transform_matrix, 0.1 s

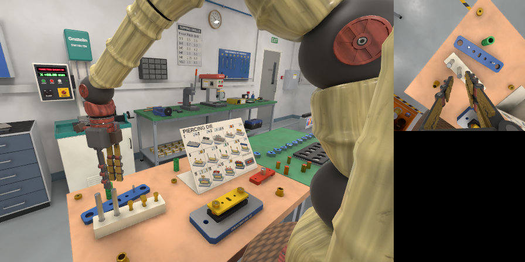R 520 331 181, 0 0 -100, 79 -61 0, 33. Base. Camera -44 337 496, 83 -47 -29, -49 -87 1
matrix: 0.609 0.794 -0.005 0.520 0.794 -0.609 -0.005 0.331 -0.006 -0.001 -1.000 0.181; gripper: 0.033
base: 0.000 0.000 0.000

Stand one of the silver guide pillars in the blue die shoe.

matrix: 0.609 0.794 0.001 0.520 0.794 -0.609 -0.004 0.331 -0.002 0.003 -1.000 0.176
